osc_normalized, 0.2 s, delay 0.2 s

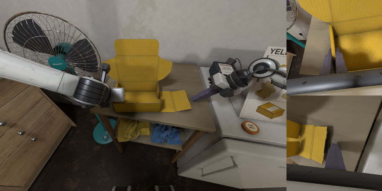R 501 -271 872, 25 46 -86, -1 -88 -47, 0. L 497 127 891, 61 -1 -79, -1 -100 0, 9. Base. Head -1 48. Camera 149 -1 1285, 67 -1 -74, -1 -100 0

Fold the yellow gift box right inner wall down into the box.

[-0.013, 0.123, -0.010, 0.000, 0.000, 0.000, 0.99, 0.000, 0.000, 0.000, 0.000, 0.000, 0.000, 1.00, 0.000, 0.000, 0.000, 0.000, 0.000]
